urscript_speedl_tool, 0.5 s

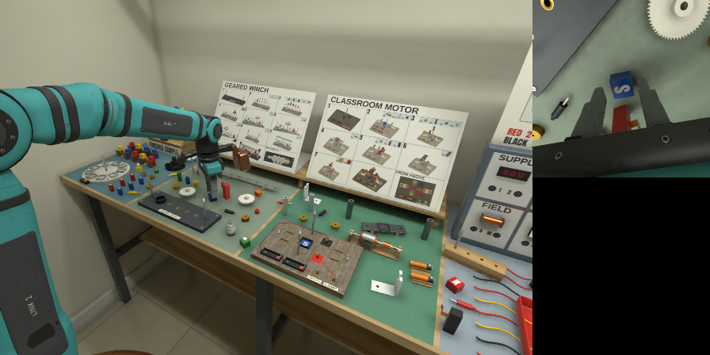R -184 521 839, 0 100 0, -46 0 89, 39. Camera 558, 0 49 87, 100 -1 0

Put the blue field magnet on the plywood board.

speedl(in_tool([0.000, 0.001, 0.018, 0.00, 0.00, 0.00]), a=5)
rq_move(165)
